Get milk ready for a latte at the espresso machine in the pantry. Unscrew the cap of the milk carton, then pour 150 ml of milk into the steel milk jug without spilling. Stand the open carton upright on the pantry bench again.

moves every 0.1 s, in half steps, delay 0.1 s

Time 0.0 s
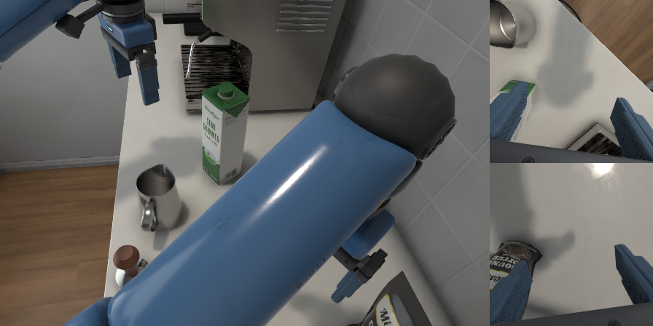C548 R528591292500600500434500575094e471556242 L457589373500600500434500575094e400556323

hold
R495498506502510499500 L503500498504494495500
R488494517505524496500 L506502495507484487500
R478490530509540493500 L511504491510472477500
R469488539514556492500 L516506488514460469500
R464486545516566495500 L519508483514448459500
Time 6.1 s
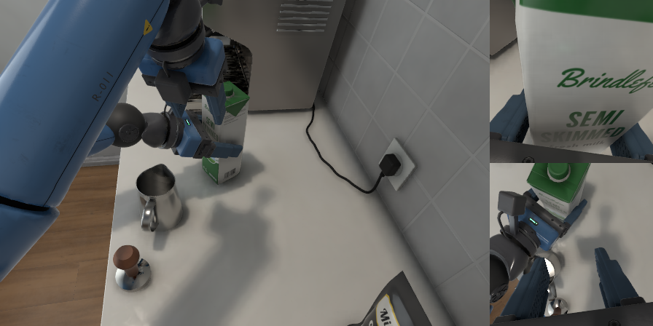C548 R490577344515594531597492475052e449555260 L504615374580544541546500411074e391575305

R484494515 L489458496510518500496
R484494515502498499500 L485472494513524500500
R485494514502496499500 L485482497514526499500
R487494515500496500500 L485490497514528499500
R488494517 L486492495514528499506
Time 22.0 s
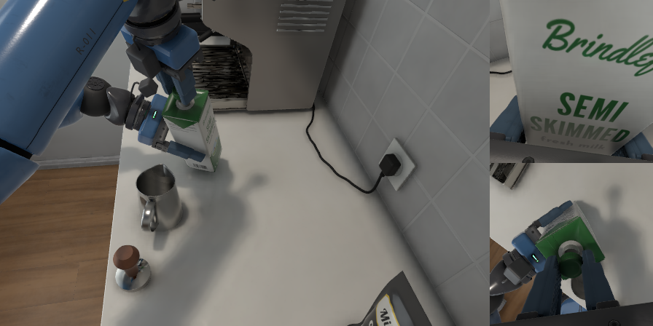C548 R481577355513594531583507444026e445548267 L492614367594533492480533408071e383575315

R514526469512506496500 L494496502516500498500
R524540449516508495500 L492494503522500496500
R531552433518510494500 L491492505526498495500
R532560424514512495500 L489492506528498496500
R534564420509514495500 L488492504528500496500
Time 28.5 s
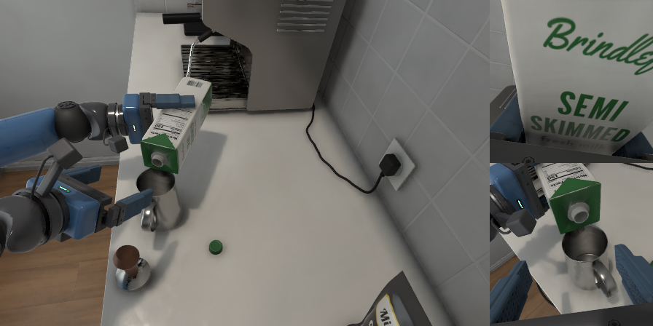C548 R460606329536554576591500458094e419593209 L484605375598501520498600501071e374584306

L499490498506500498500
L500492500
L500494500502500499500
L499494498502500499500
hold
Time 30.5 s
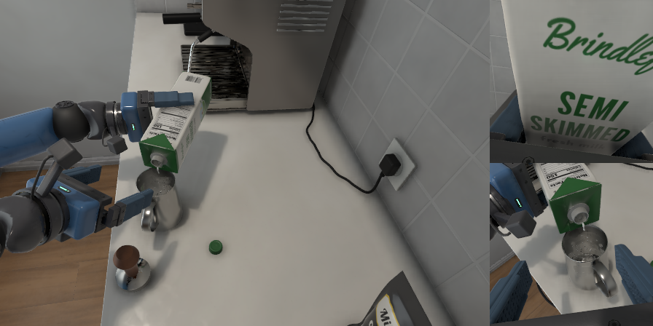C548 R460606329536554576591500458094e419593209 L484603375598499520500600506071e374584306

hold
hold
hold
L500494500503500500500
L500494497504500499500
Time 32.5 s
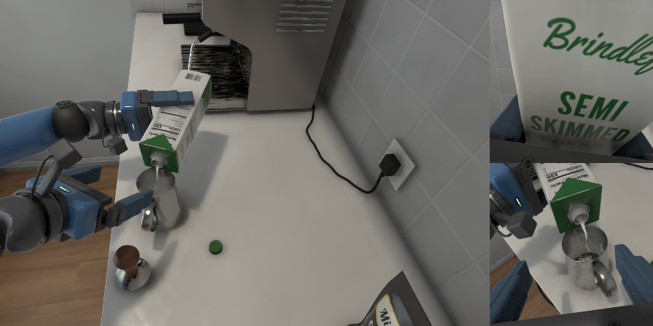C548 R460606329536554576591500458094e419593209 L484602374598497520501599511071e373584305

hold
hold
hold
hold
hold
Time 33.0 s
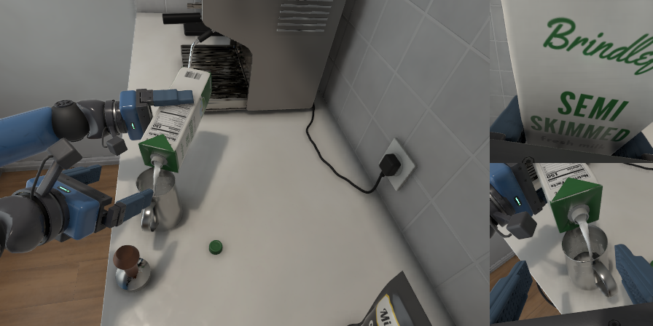C548 R459606329536554576591500458094e419593209 L484601374598496520501599513071e373584305

hold
hold
hold
hold
hold
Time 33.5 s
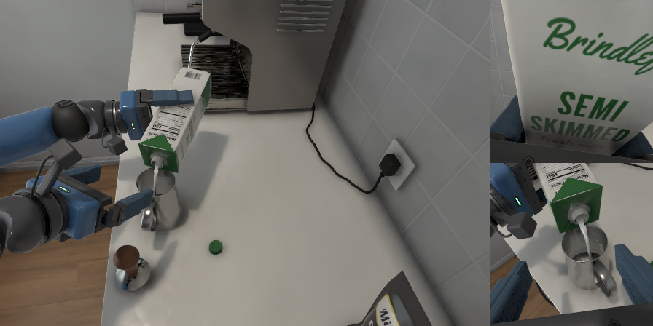C548 R460606329536554576591500458094e419593209 L484601374598496520501599512071e373584305

hold
L499496498502500499500
L500494497
hold
L499496498
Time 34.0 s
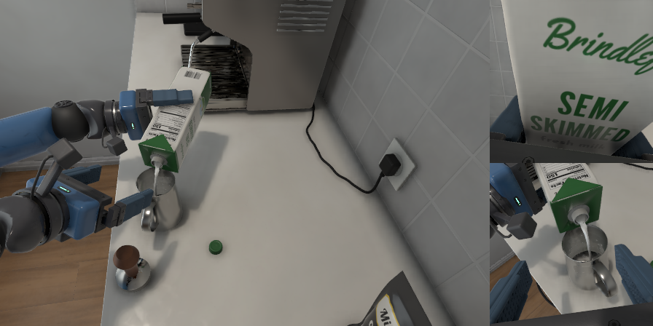C548 R460606329536554576591500458094e419593209 L484601374598496520502599513071e373584305

hold
L500498500500500500500
hold
hold
hold
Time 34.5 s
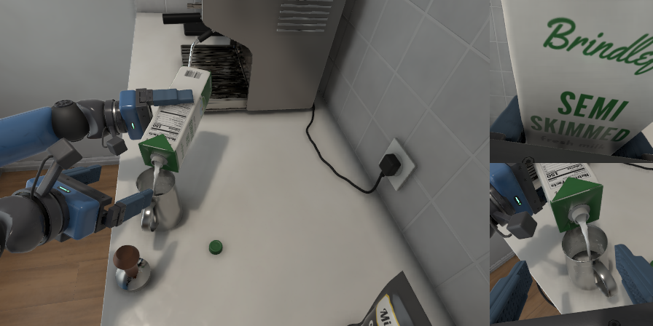C548 R459606329536554576591500458094e419593209 L484601374598496520502599514071e373584305

hold
hold
hold
hold
hold
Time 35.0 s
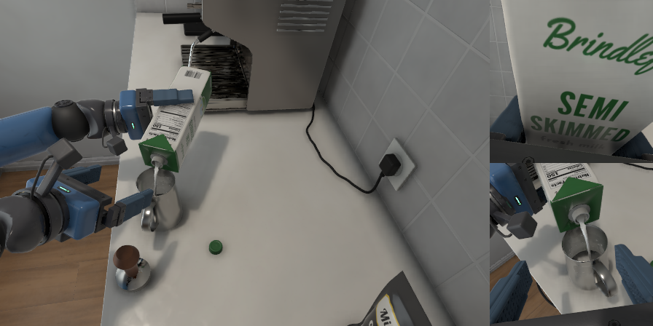C548 R459606329536554576591500458094e419593209 L484601374598496520502599514071e373584305

L499496498502500499500
L499494498503500500500
L499494498503500500500
L499496498502500499500
L499496498502500499500
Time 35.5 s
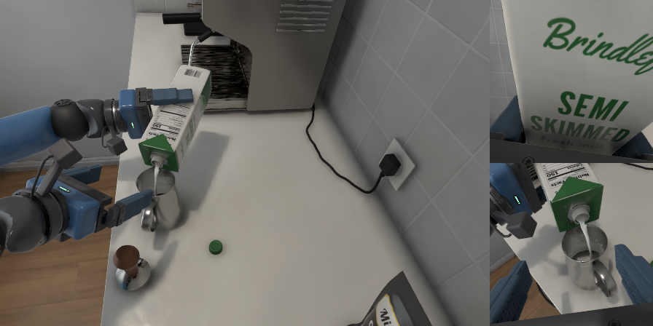C548 R459606329536554576591500458094e419593209 L484600374598495520502599516071e373584305

hold
hold
hold
hold
hold
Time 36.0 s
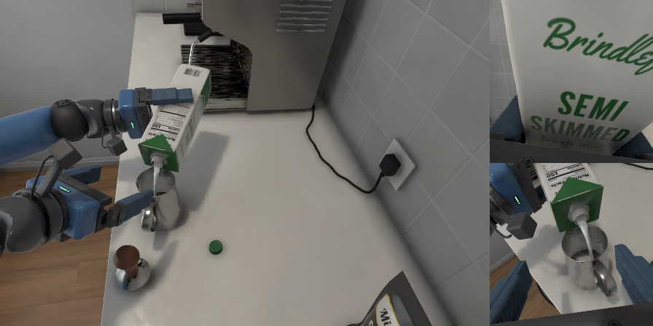C548 R460606329536554576591500458094e419593209 L484600374598495520502599517071e373584305

hold
hold
hold
hold
hold
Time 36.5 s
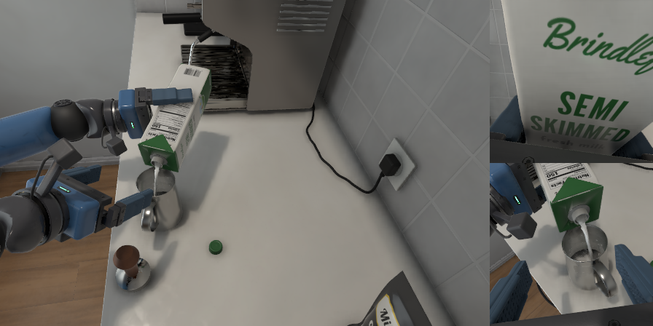C548 R459606329536554576591500458094e419593209 L484600374598495520502599517071e373584305

hold
hold
hold
hold
hold
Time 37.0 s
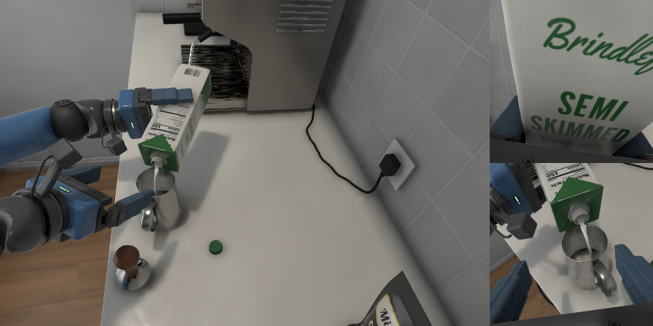C548 R459606329536554576591500458094e419593209 L484600374598495520502599517071e373584305

hold
hold
hold
L500500500
L500506500493500501500
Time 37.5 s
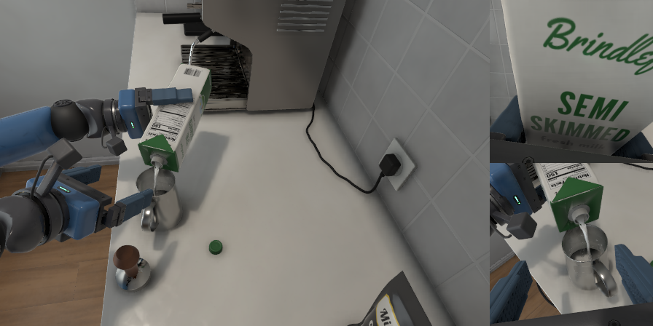C548 R459606329536554576591500458094e419593209 L484600374598495520502599517071e373584305

L501512502487500503500
L500520503481500505500
L500526503474500505500
L500526503469500506500
L501522502469500509500
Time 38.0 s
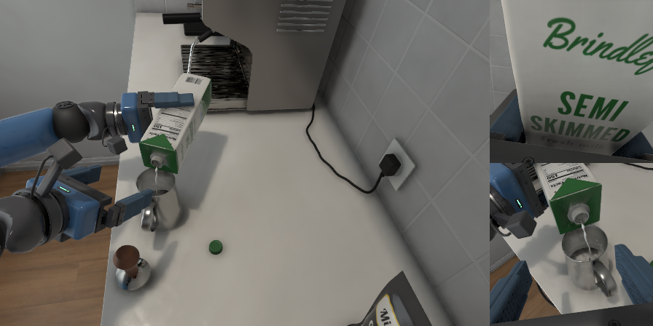C548 R459606329536554576591500458094e419593209 L484604374598500520499600502071e374584306

L499518498471500508500
L498514494469500506500
L497512492469500506500
L498510491474500505500
L498506494482500503500
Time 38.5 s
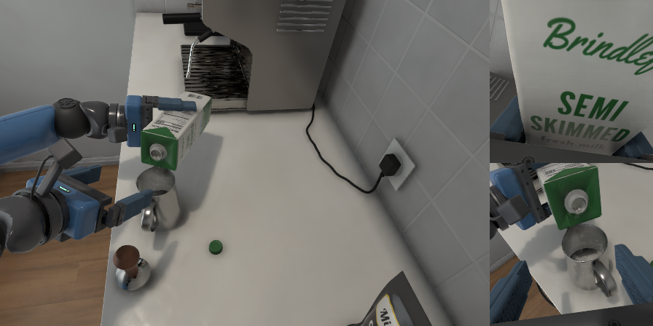C548 R459606329536554576591500458094e419593209 L484610374597514518492595470071e374584306

R499500498 L499502496491500502500
hold
L500498497500500500500
hold
hold
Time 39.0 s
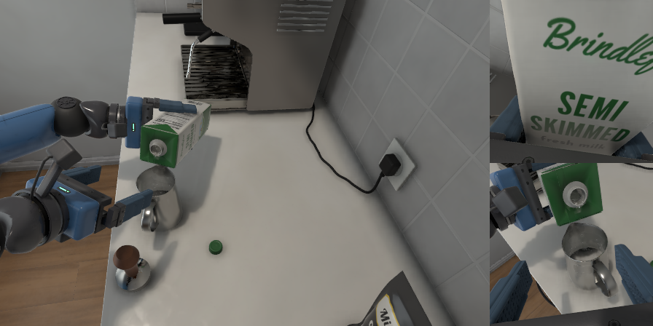C548 R459606329536554576591500458094e419593209 L484611373597517517490593464071e373584306

hold
hold
hold
hold
hold
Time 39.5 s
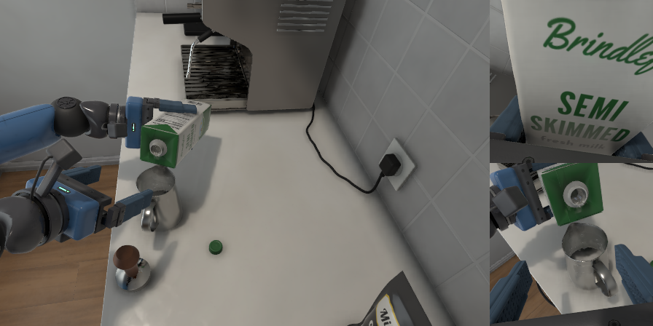C548 R459606329536554576591500458094e419593209 L484611373597517517490593464071e373584306

hold
hold
hold
hold
hold
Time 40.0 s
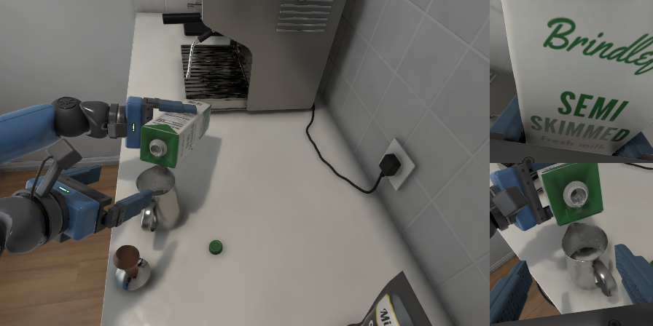C548 R459606329536554576591500458094e419593209 L484611373597517517490593464071e373584306

hold
hold
hold
hold
hold
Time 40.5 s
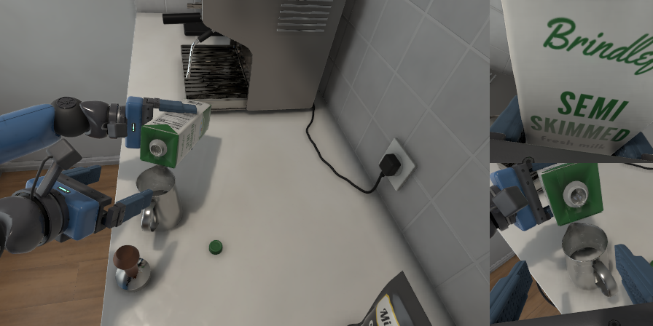C548 R459606329536554576591500458094e419593209 L484611373597517517490593464071e373584306

hold
hold
hold
hold
hold
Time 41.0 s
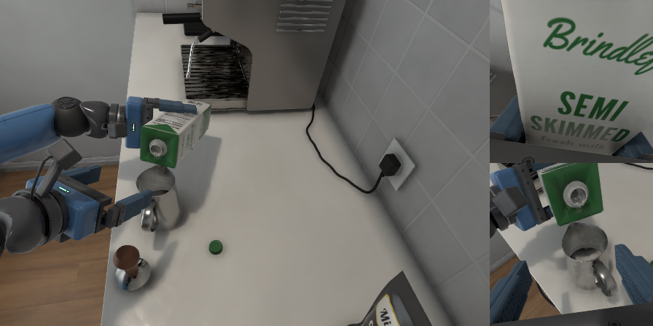C548 R459606329536554576591500458094e419593209 L484611373597517517490593464071e373584306

hold
hold
hold
hold
hold
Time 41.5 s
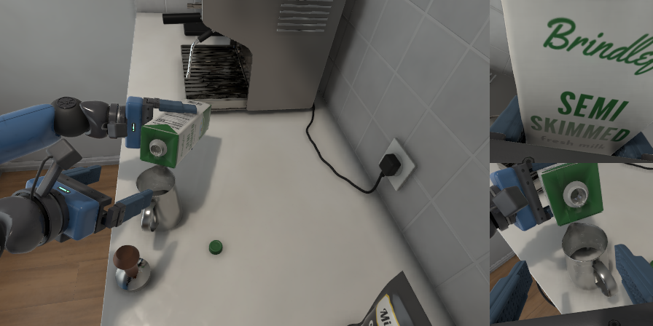C548 R459606329536554576591500458094e419593209 L484611373597517517490593464071e373584306

hold
hold
hold
hold
hold
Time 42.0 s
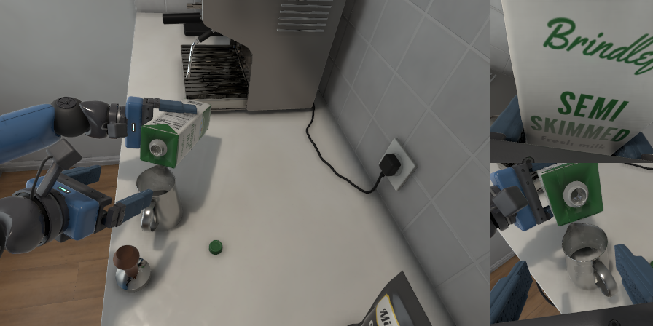C548 R459606329536554576591500458094e419593209 L484611373597517517490593464071e373584306

hold
hold
hold
hold
hold
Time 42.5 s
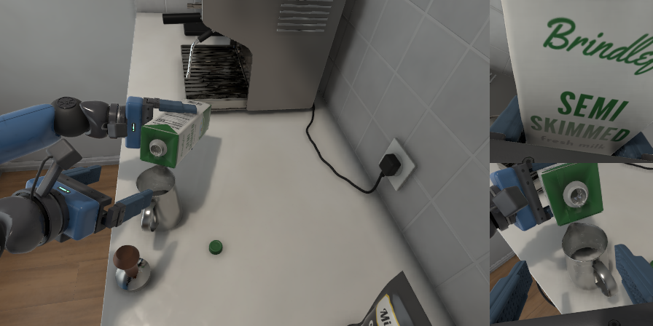C548 R459606329536554576591500458094e419593209 L484611373597517517490593464071e373584306

hold
hold
hold
hold
hold
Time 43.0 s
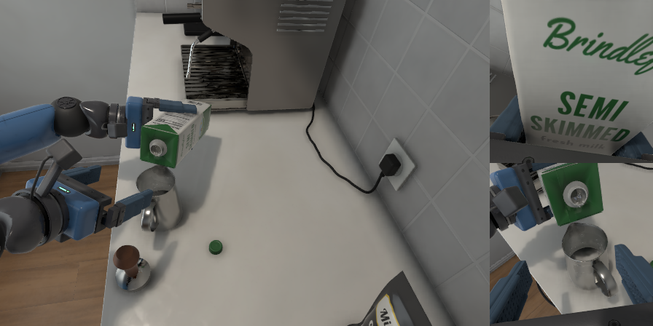C548 R459606329536554576591500458094e419593209 L484611373597517517490593464071e373584306

hold
hold
hold
hold
hold
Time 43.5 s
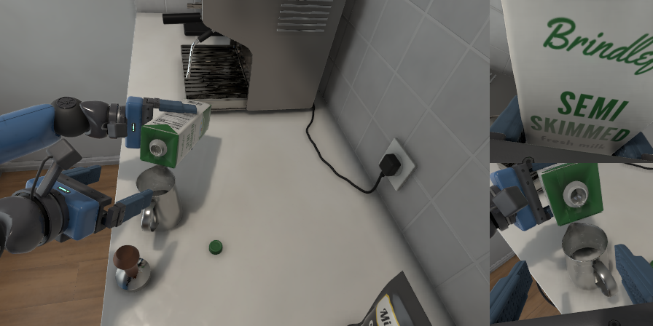C548 R459606329536554576591500458094e419593209 L484611373597517517490593464071e373584306

hold
hold
hold
hold
hold
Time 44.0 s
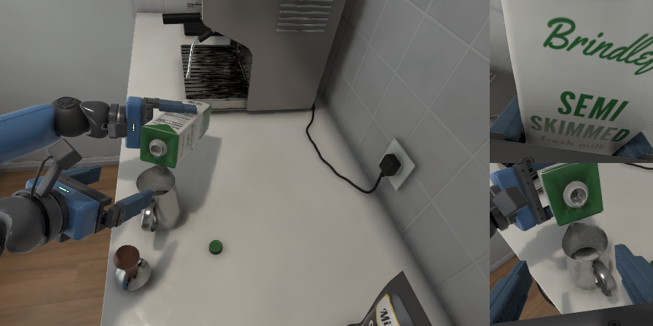C548 R459606329536554576591500458094e419593209 L484611373597517517490593464071e373584306

hold
hold
hold
hold
hold
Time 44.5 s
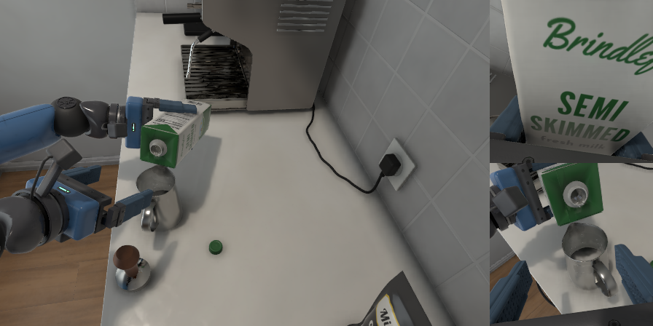C548 R459606329536554576591500458094e419593209 L484611373597517517490593464071e373584306

hold
hold
hold
hold
hold
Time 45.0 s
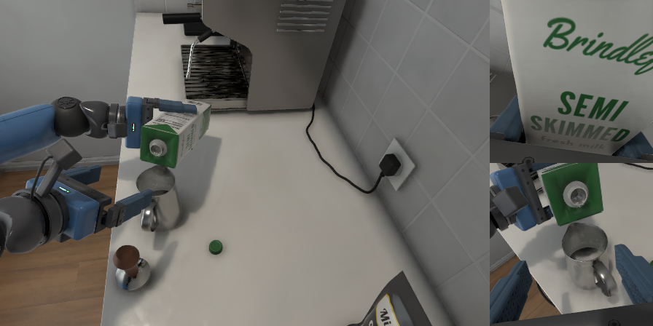C548 R459606329536554576591500458094e419593209 L484611373597517517490593464071e373584306

hold
hold
L500494503509500498500
L499492506516500498500
L501488507522500496500
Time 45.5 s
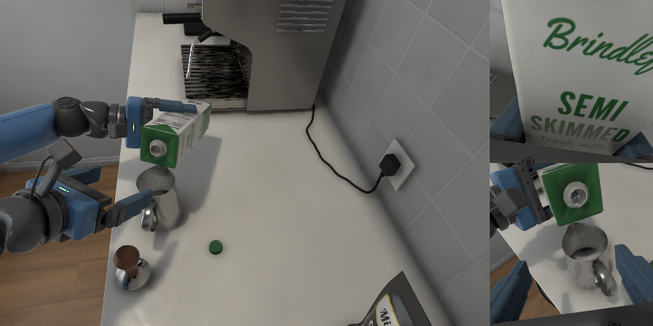C548 R459606329536554576591500458094e419593209 L484611373597516517491594466071e374584306

L501484507528500494500
L501482504529500492500
L500482503529500492500
L500480500528500494500
L499480498525500496500
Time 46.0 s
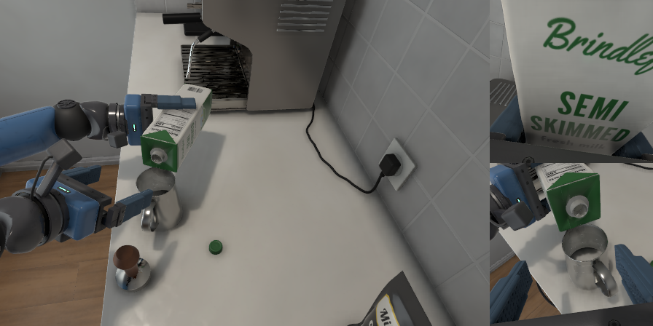C548 R459606329536554576591500458094e419593209 L484606375598504520497600493071e374584306

L499480496522500496500
L499480496516500495500
L499482496512500496500
L499486498510500497500
L499488498510500497500
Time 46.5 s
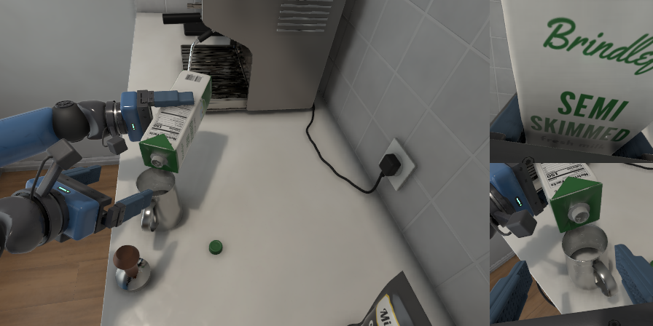C548 R459606329536554576591500458094e419593209 L484602374598497520501599510071e373584305

L499490498509500498500
L500492497
L500494497502500499500
hold
L499498498
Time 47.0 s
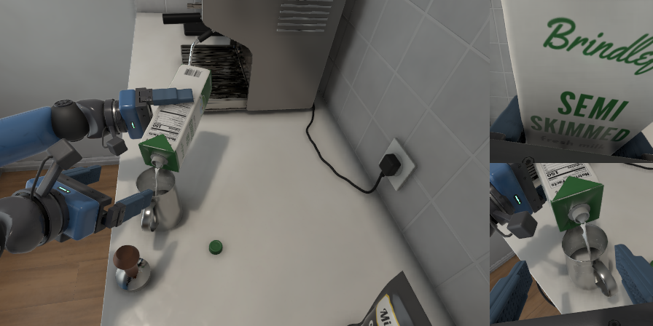C548 R459606329536554576591500458094e419593209 L484600374598495520502599516071e373584305

hold
hold
hold
hold
hold
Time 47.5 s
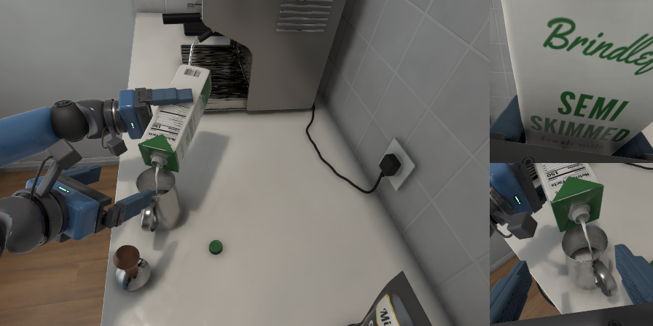C548 R459606329536554576591500458094e419593209 L484600374598494520502599516071e373584305

hold
hold
hold
L500504500494500502500
L500512503488500504500
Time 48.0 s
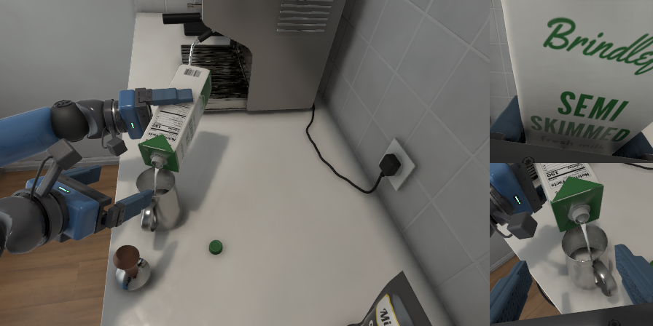C548 R459606329536554576591500458094e419593209 L484600374598495520502599515071e373584305

L501522504481500505500
L501528504474500505500
L500526503469500506500
L500520500469500506500
L499516496471500508500
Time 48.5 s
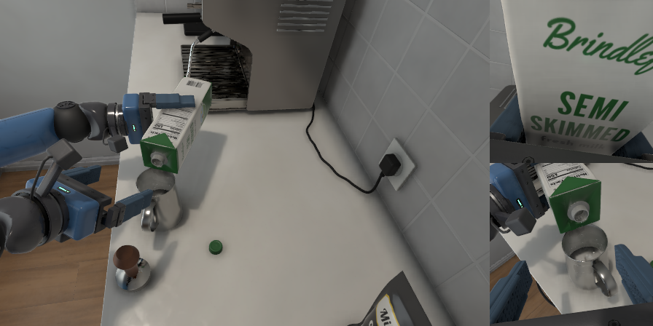C548 R459606329536554576591500458094e419593209 L484607375598504520497600493071e374584306

L498514494471500508500
L497514492469500506500
L497510492472500506500
L498506494482500503500
L499502496491500502500
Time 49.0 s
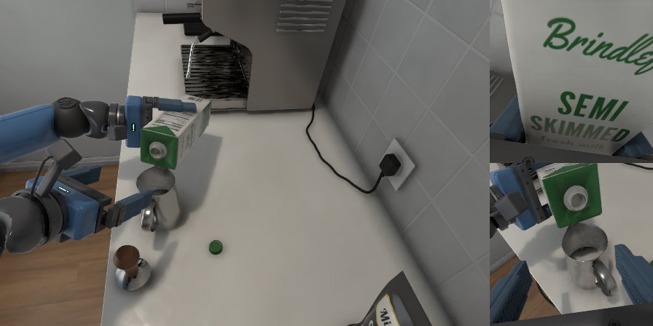C548 R459606329536554576591500458094e419593209 L483611373597516517491594466071e373584306

hold
hold
hold
hold
hold
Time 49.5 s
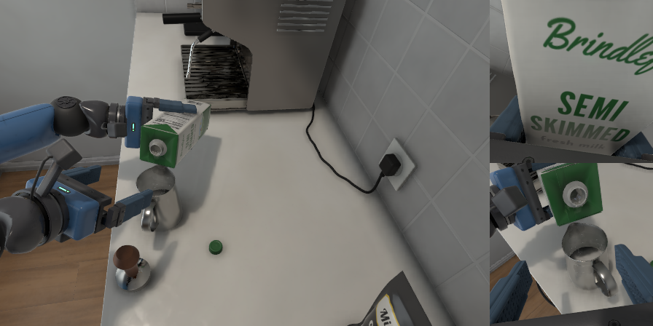C548 R459606329536554576591500458094e419593209 L483611373597517517490593464071e373584306

hold
hold
hold
hold
hold
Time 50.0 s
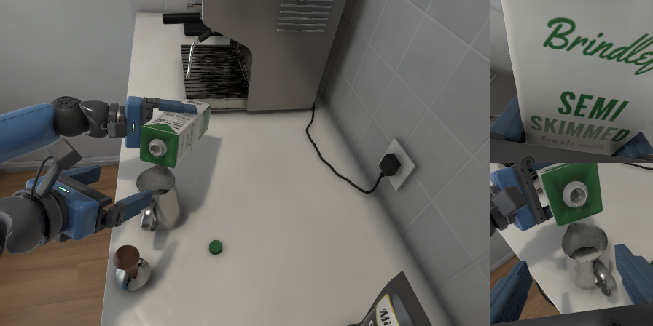C548 R459606329536554576591500458094e419593209 L483611373597517517490593464071e373584306

hold
hold
hold
hold
hold
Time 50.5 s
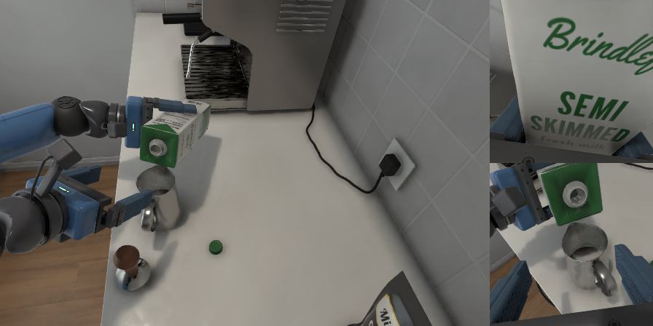C548 R459606329536554576591500458094e419593209 L484611373597517517490593464071e373584306

hold
hold
hold
hold
hold
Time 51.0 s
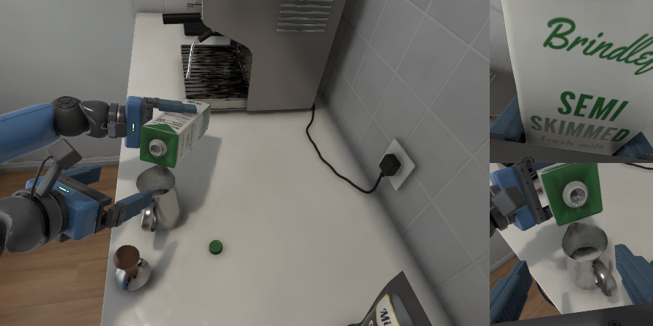C548 R459606329536554576591500458094e419593209 L484611373597517517490593464071e373584306

hold
hold
hold
hold
hold
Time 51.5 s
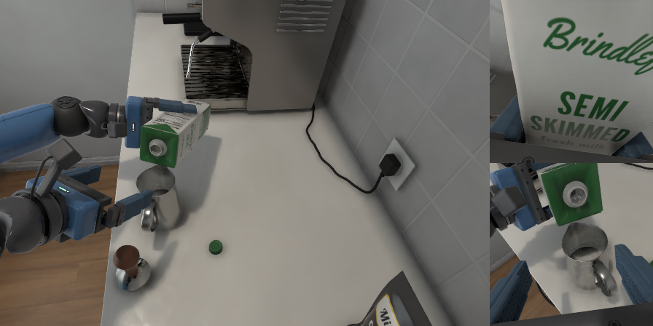C548 R459606329536554576591500458094e419593209 L483611373597517517490593464071e373584306

hold
hold
hold
hold
hold
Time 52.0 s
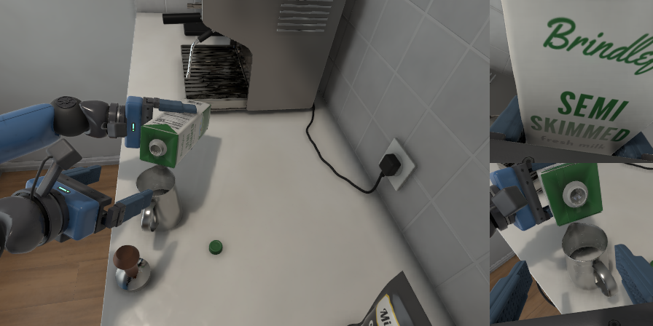C548 R459606329536554576591500458094e419593209 L483611373597517517490593464071e373584306

hold
hold
hold
hold
hold
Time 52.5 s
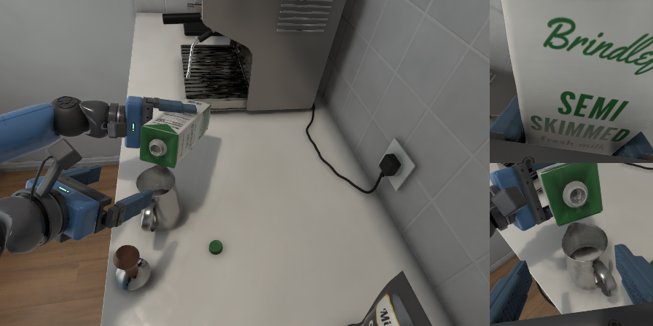C548 R459606329536554576591500458094e419593209 L483611373597517517490593464071e373584306

hold
hold
hold
hold
hold
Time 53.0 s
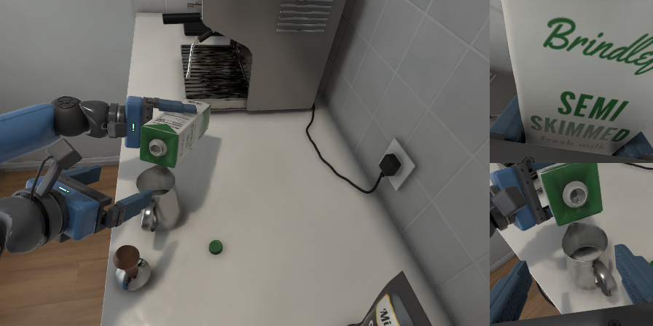C548 R459606329536554576591500458094e419593209 L484611373597517517490593464071e373584306

hold
hold
hold
hold
hold
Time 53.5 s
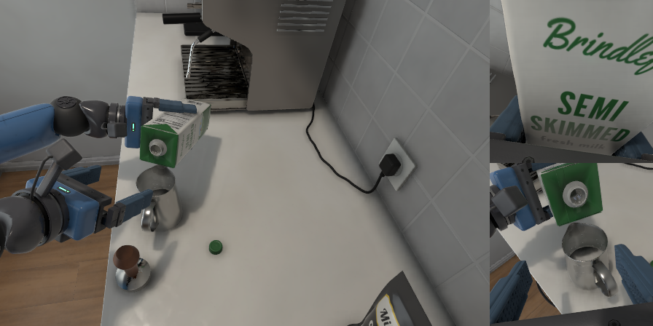C548 R459606329536554576591500458094e419593209 L484611373597517517490593464071e373584306

hold
hold
hold
hold
hold
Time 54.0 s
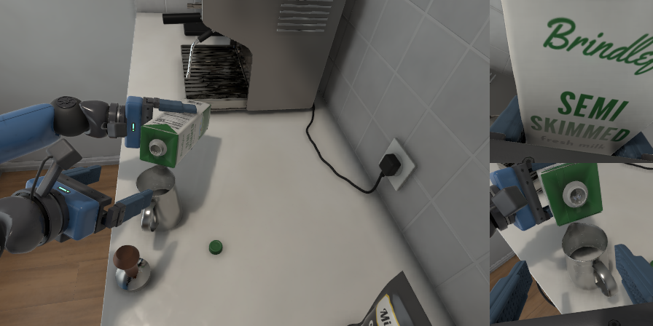C548 R459606329536554576591500458094e419593209 L484611373597517517490593464071e373584306

hold
hold
hold
hold
hold
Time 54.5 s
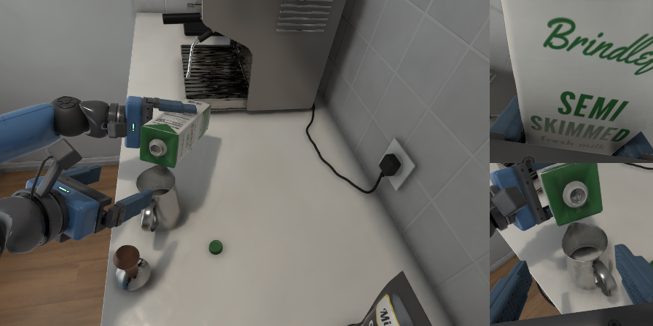C548 R459606329536554576591500458094e419593209 L484611373597517517490593464071e373584306

hold
hold
R495488486 L499498498493500501500
R491480472 L497500500484500502500
R488474461 L493500501478500504500
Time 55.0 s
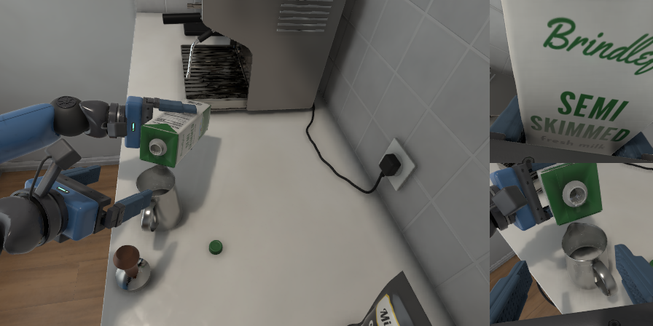C548 R459604327536554576591500458094e419594206 L483611373597518516490591460071e373584306

R487472460 L492500499475500507500
R488472461 L492500499472500506500
R487474464 L492500499471500505500
R490480470 L492502499471500505500
R494486479 L492502499472500506500
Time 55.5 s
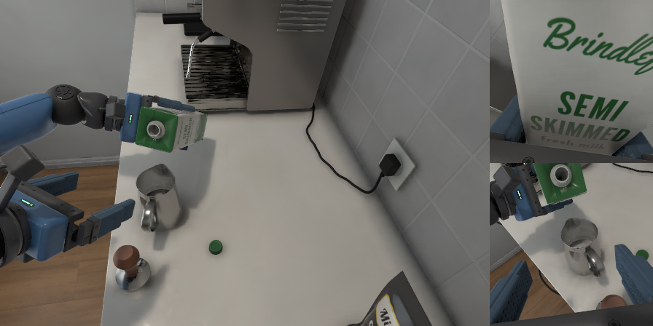C548 R455597317536554576591500458094e417595199 L481612373596527510485577438071e373583308

R496492488 L492500499471500508500
L492500499471500508500
L492500499471500505500
L493500498471500505500
L493500498469500506500
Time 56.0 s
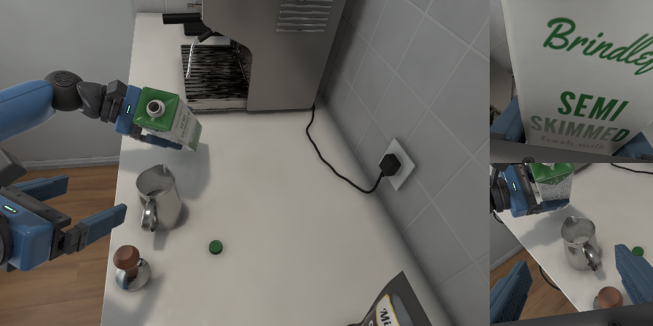C548 R455596314536554576591500458094e416595198 L479612373594535501481554418071e374581311

L493500498471500508500
L492500499471502508500
L490500497469502506500
L490498497471500505500
L492500496472500506500
